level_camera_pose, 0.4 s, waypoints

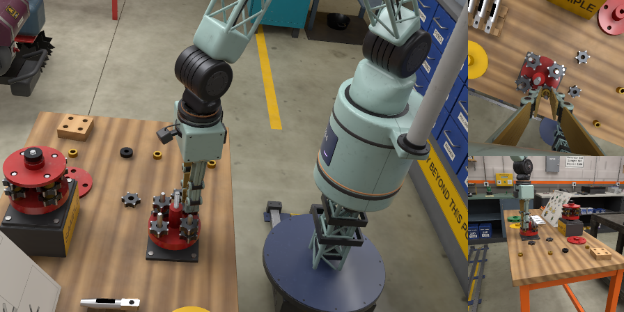R 7 824 839, 0 100 0, -29 0 96, 23. Camera 924, 8 63 77, 99 -13 0
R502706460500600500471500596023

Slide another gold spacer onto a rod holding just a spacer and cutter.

R502706460500600500471500596038
